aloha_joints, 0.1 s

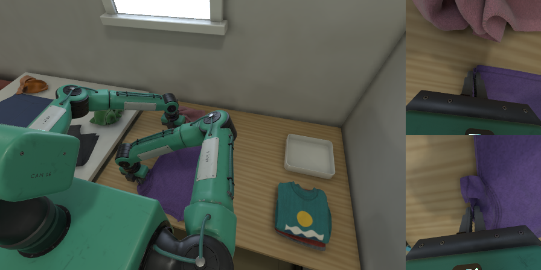R joints 82 -7 -114 97 78 -67 108, 377 153 15, 0 3 -100, 0 -100 -3, 6. L joints 84 18 -111 71 92 -67 53, 673 91 25, -1 0 -100, 0 -100 0, 5. Torso joints 627. Base. Camera 35 -288 871, 60 22 -77, 28 -96 -5
[1.468, 0.307, -1.932, 1.235, 1.611, -1.173, 0.934, 0.04, 1.432, -0.116, -1.990, 1.701, 1.358, -1.168, 1.889, 0.05, 0.627, 0.000, 0.000, 0.000]

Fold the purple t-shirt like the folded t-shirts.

[1.468, 0.307, -1.932, 1.234, 1.612, -1.174, 0.933, 0.06, 1.430, -0.107, -1.995, 1.708, 1.352, -1.165, 1.889, 0.02, 0.627, 0.000, 0.000, 0.000]
